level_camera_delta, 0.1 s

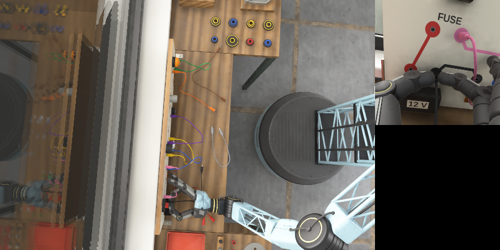R -68 1374 -209, -99 -4 10, 11 -14 98, 3, tips 0 -16 159, 30 96 176, 0 10 162, -30 107 171. Base. Camera 1467, 1 100 9, 100 -1 0

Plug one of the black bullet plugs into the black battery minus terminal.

R500500500500501500498t500498499i500528482m500505498r500517486 B500500499
